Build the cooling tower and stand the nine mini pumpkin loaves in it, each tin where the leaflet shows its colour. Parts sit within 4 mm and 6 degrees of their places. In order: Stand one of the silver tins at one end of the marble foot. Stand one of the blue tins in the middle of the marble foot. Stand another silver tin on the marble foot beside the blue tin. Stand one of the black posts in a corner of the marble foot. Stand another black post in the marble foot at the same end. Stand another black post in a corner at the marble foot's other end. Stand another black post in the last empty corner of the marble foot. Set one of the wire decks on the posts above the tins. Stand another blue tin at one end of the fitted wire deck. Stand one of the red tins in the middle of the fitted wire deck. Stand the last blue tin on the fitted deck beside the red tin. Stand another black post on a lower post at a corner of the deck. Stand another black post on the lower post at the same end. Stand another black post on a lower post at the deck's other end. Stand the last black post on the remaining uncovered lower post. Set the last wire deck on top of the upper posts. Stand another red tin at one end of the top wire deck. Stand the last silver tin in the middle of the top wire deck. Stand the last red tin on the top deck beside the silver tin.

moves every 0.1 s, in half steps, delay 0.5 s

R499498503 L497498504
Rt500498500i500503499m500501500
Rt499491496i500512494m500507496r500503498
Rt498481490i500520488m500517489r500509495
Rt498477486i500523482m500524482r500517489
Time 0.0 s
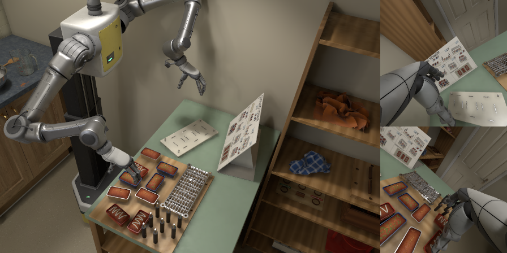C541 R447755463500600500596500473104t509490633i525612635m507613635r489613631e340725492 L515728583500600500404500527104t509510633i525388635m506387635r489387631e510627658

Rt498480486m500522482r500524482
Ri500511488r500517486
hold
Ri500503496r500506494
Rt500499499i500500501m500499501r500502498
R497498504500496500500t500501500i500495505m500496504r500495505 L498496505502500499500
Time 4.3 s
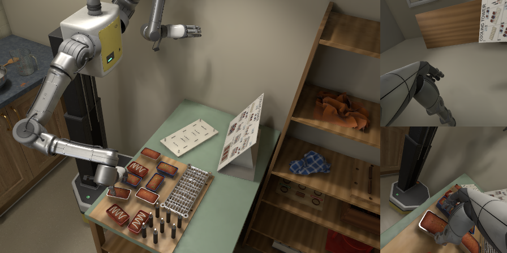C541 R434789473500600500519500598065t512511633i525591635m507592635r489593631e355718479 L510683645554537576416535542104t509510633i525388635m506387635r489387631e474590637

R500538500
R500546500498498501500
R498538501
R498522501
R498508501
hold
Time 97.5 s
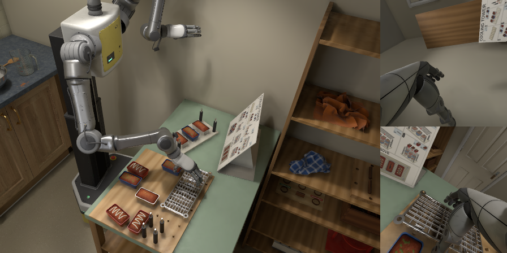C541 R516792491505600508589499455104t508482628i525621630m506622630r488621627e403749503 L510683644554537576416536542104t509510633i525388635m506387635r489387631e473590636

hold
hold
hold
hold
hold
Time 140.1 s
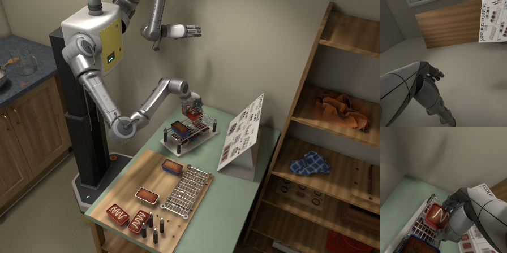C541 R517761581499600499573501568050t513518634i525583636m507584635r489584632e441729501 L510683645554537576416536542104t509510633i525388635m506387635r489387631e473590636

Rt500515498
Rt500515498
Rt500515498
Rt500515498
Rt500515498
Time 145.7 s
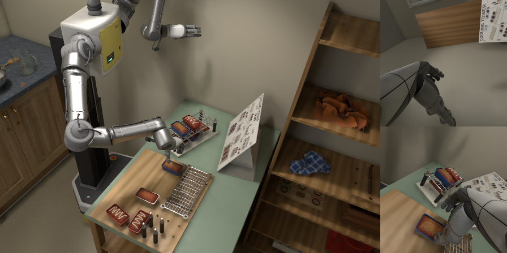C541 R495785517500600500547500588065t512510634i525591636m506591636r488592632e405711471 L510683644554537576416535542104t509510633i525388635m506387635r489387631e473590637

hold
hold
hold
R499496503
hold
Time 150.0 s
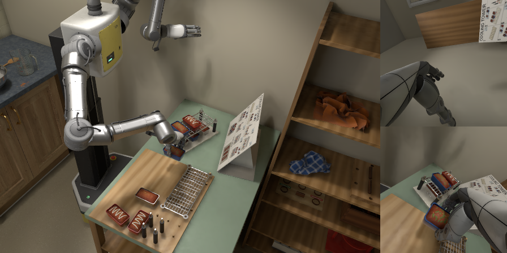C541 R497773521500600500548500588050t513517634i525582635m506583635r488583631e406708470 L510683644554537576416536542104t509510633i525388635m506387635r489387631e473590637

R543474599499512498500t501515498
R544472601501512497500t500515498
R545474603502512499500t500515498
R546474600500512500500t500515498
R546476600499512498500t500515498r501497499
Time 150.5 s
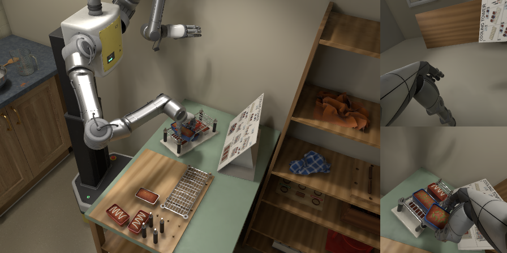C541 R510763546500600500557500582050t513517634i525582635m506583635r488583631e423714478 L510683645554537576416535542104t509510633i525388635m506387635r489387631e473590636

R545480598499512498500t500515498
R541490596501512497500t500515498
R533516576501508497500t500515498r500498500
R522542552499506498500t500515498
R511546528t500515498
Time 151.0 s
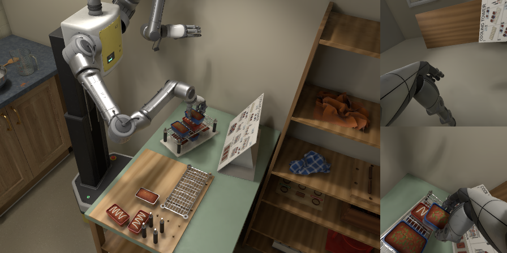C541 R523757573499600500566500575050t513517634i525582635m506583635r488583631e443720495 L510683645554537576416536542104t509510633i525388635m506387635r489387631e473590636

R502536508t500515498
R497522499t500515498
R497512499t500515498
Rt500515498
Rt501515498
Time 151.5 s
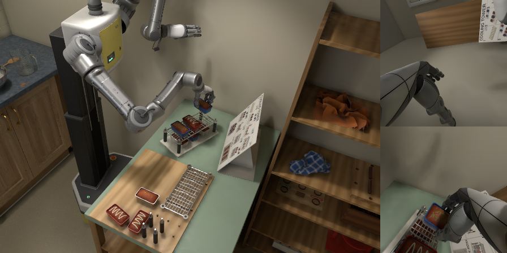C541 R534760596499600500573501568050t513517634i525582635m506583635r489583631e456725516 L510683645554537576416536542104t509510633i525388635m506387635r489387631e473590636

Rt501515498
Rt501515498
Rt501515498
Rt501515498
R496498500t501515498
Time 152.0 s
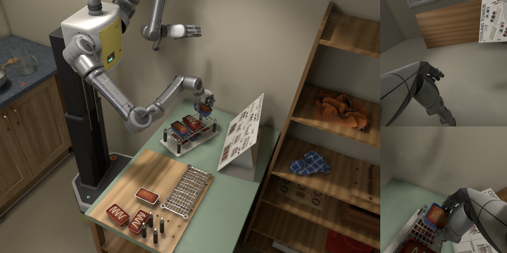C541 R534765596500600500573500568050t513517634i525582635m506583635r489583631e455727516 L510683645554537576416536542104t509510633i525388635m506387635r489387631e473590636

Rt501515498
R497498499t501515498
Rt501515498
Rt501515498
Rt501515498
R498502501t501515498
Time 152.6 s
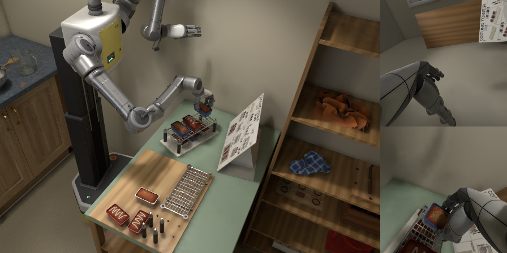C541 R534765596500600500573500568050t513517634i525582635m506583635r489583631e455727516 L510683645554537576416536542104t509510633i525388635m506387635r489387631e473590636

R500510500t501515498
R501524502t501515498
R499540503t501515498
R498546501t501515498
R497542499t501515498
R498530501t501515498
R498520501502500499500t501515498
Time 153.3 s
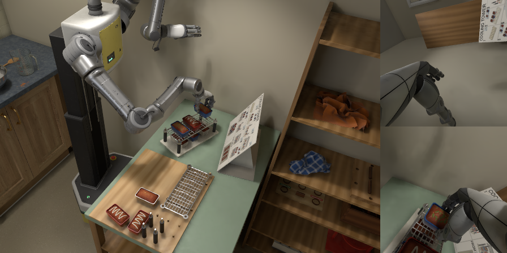C541 R534767595500600500573500568050t513517634i525582635m506583635r489583631e455728516 L510683645554537576416536542104t509510633i525388635m506387635r489387631e473590636

R498510501t500508500i500497500m500498500r500499500
R496502502500500500500t500501500i500499500m500499500r500499500
R496498502t500499500i500501500m500501500r500501500
hold
Rt500500499i500501500m500501500r500502500
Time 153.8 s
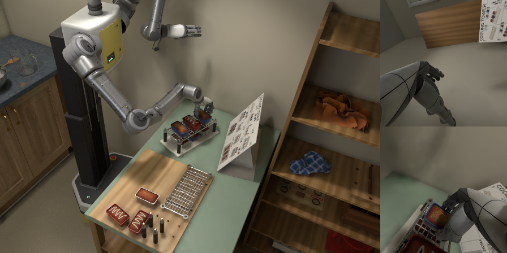C541 R535778595500600500573500568050t513517634i525582635m506583635r489583631e452732519 L510683645554537576416536542104t509510633i525388635m506387635r489387631e473590636

Rt500499500i500501500m500502500r500502500
Rt499496500i500505500m500505500r500505500
Rt499495500i500506500m500506500r500506500
Rt500497500
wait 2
Rt500501500
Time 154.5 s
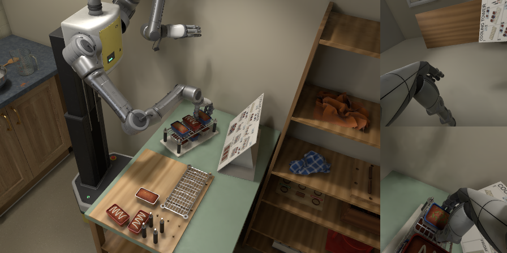C541 R534779595500600500573500568055t513514634i525585635m506585635r489585631e451733519 L510683645554537576416536542104t509510633i525388635m506387635r489387631e473590636

R498498501
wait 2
R498486501
R498470501
R497450499
R495438496500502500500t500502500i500498500m500498500r500498500
R490448478500508500500t501505500i500494500m500495500r500495500
R485466456500516500500t501509500i500491500m500492500r500492500
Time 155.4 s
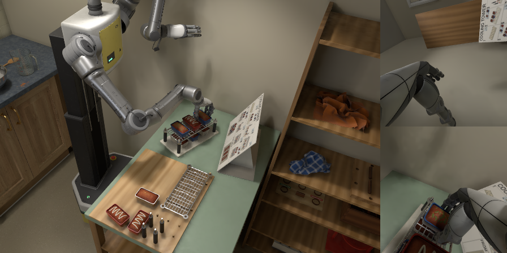C541 R534779595500600500573500568063t512511634i525590635m506590635r489591631e451733519 L510683645554537576416536542104t509510633i525388635m506387635r489387631e473590636

R478486432500526500500t502510500i500490500m500490500r500490500
R473496414500532500500t502511500i500490500m500489500r500489500
R470504405499534503500t500502500i499498500m500499500r500494500
R468504401498536501500t500498500i499500500m500499500r500499500
R470504400500536500500t500499500i500498500m500498500r500499500
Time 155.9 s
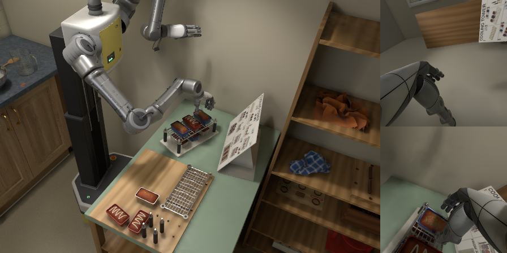C541 R534767593500600500575499566059t512513634i525588635m506588635r489589631e453729515 L510683645554537576416536542104t509510633i525388635m506387635r489387631e473590636

R470504400498538501500t501504500m500496500
R470504400498538501500e442502461
R469504403498536501500t500504500i500498500
R469504403498536501500t500508498i499495499m500497499
R471504402498536501500t500499500i499500500m500499500
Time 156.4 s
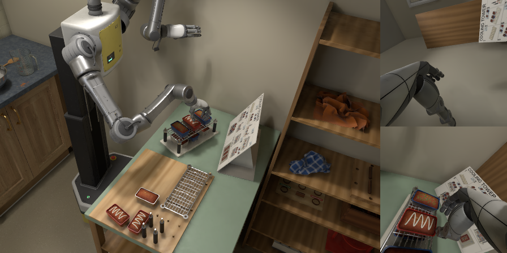C541 R527766570500600501591499542040t514523634i525578635m506579635r489577631e438733503 L510683645554537576416536542104t509510633i525388635m506387635r489387631e473590636

R471504402498536501500t500499500i500502500
R469502403500536500500t499497501m500501500
R469502403498538501500m500501500
R469504403498538501500
R471504402497536499500e458492482
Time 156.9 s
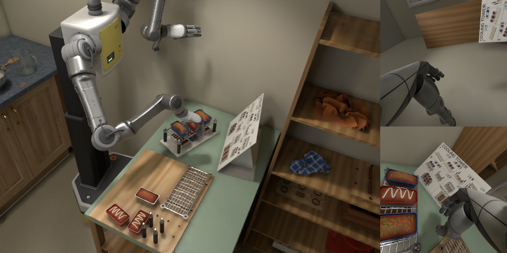C541 R519767543500600501600500508030t515528634i525573635m506574635r489576631e421734493 L510683645554537576416535542104t509510633i525388635m506387635r489387631e473590636

R469504403497536499500e463490482
R469502403498536501500
R469502403498536501500
R470502405498536501500
R471502402498538501500
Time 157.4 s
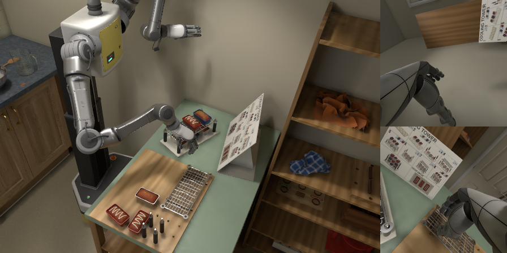C541 R510769512500600501595500470032t515527634i525575635m506574635r489576631e403733486 L510683645554537576416536542104t509510633i525388635m506387635r489387631e473590636

R471502402498538501500
R469502403497536499500e484490493
R469502403497536499500e488488491
R471502402498538501500e496490493
R469504403498538501500e502494495
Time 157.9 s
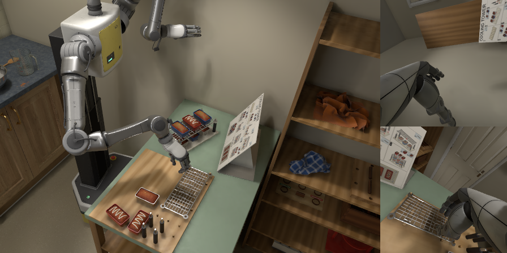C541 R503770488500600501582500443032t515527634i525575635m506575635r489576631e396732483 L510683644554537576416536542104t509510633i525388635m506387635r489387631e473590637

R469502403498536501500
R469502403498536501500
R472500404497536499500
R473500405497536499500
R472502408497536499500e526486493
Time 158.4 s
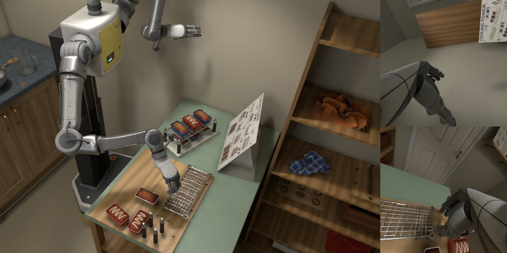C541 R495771460500600501557500418032t515527634i525575635m506575635r489576631e391729481 L510683645554537576416536542104t509510633i525388635m506387635r489387631e474590636

R474506420498530501500
R481510437498524501500
R489516463497516499500
R494520485
R497516499498502501500
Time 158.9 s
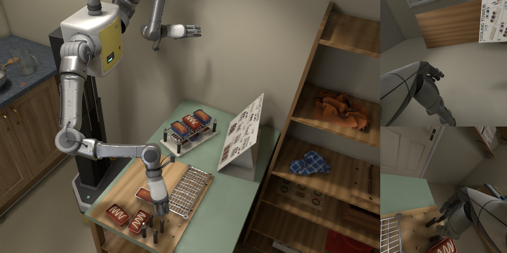C541 R487772433500600501526500403032t515527634i525575635m506575635r489576631e393728479 L510683645554537576416536542104t509510633i525388635m506387635r489387631e473590637

R499508503
hold
hold
R497498504
hold
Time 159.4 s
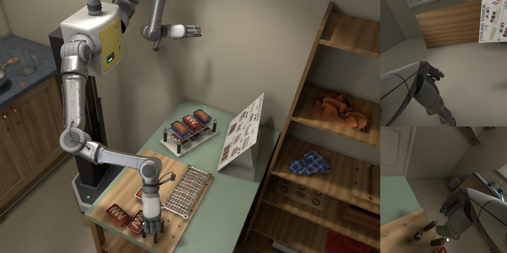C541 R483777417500600500507500400032t515527634i525575635m506575635r489576631e398727479 L510683645554537576416535542104t509510633i525388635m506387635r489387631e473590637

hold
hold
hold
R500496504
hold
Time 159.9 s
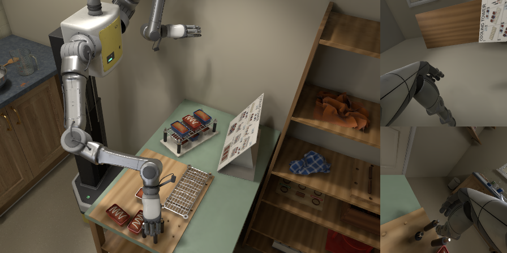C541 R483778417500600500507500400032t515527634i525575635m506575635r489576631e399727479 L510683645554537576416536542104t509510633i525388635m506387635r489387631e473590637

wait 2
R497506504
R499518503502498499500
R499536503
R499550503
R497554504
R499548503
R499536503
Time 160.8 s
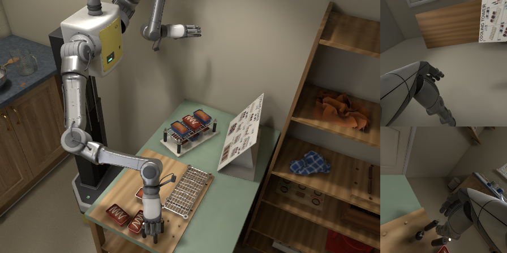C541 R483779418500600500507500400032t515527634i525575635m506575635r489576631e399727480 L510683645554537576416536542104t509510633i525388635m506387635r489387631e473590637

R497520504
R497506504
hold
hold
Rt500502500i500499500m500499500r500498500
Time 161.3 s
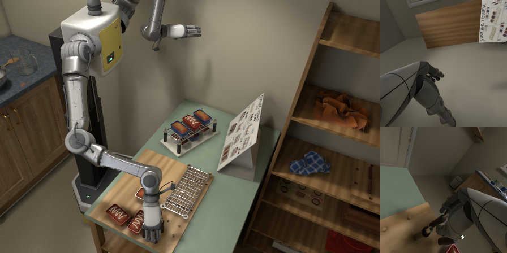C541 R483792418500600501507501400032t515527634i525575635m506575635r489576631e401731483 L510683644554537576416535542104t509510633i525388635m506387635r489387631e473590637

Rt501505500i500496500m500496500r500495500
Rm500495500r500495500
Rt501504500i500496500m500495500r500495500
Rt501503500i500496500m500495500r500495500
Rt500503500i500496500m500495500r500495500
Rt501503500i500496500m500495500r500495500
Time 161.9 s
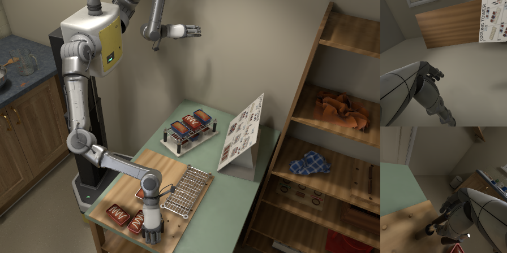C541 R483795418500600501507501400032t515527634i525575635m506574635r489575631e402732484 L510683645554537576416536542104t509510633i525388635m506387635r489387631e473590637

Rt501504500i500496500m500495500r500495500
Ri500496500m500499500r500495500
Rt500499500i500496500m500501500r500494500
Rt500504499i500499499m500498499r500497500
Rt501512496i499495498m500495498
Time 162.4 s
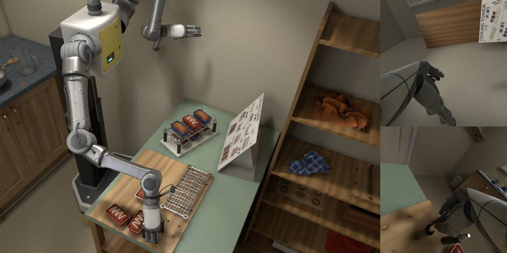C541 R483795418500600501507501400017t516534634i525567635m506566635r489566632e402732484 L510683645554537576416536542104t509510633i525388635m506387635r489387631e473590637

Rt501513496
Rt501514496i499493498m500495498
Rt501513496i499492497
Rt501513496m500494498
Rt501513496
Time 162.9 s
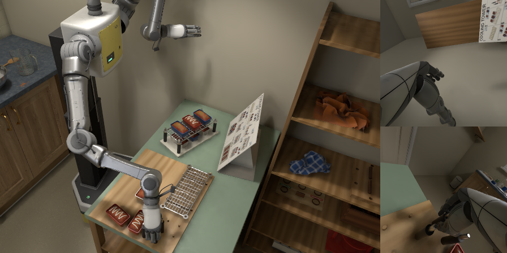C541 R483795418500600501507501400014t516534634i525564635m506565636r489559632e402732484 L510683645554537576416536542104t509510633i525388635m506387635r489387631e473590637

Rt501513496
R499486503t501513496
R499474503t501513496
R499464503t501513496
R496454502t501513496e494482485
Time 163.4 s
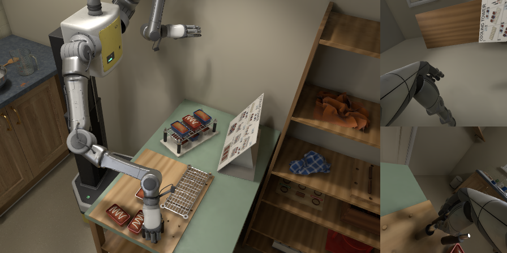C541 R483795418500600501507501400011t516537634i525564635m507564635r489559632e402732484 L510683645554537576416536542104t509510633i525388635m506387635r489387631e473590637

R496436502t501513496e491476480
R497418504t501514496e493474479
R500402509500498500500t501514496e495470478
R502398517500496500500t501516495i498491497m499493497e495468478
R510410543500488500500t501518494i498490497
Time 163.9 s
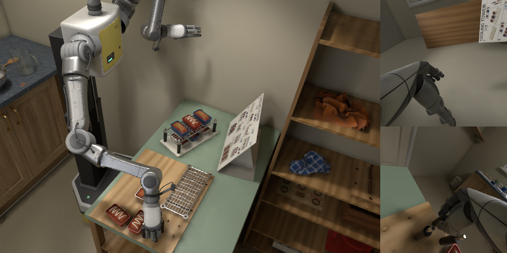C541 R483789418500600501507501400011t516537634i525564635m507564636r489559632e400730482 L510683645554537576416536542104t509510633i525388635m506387635r489387631e473590637

R516430571500480500500t501519493i498489496m500492496
R523456592500474500500t501519493i498488496r500499500
R526478602503472501500t501519493
R527492606503470501500t501519493e498510508
R526494609501468502500t501519494e499510507
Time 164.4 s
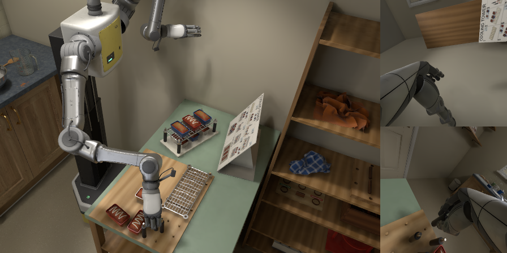C541 R483769419501600500509500400011t516537634i525564635m506564636r489559632e397724477 L510683644554537576416536542104t509510633i525388635m506387635r489387631e473590637

R526494609500468500500t501519494e507512508
R528496608502470499500t501519493e513516511
R528494608502470499500t501519493e518514513
R528494608503468501500t501519493e521514513
R528494608503468501500t501519493m499491497e526514513
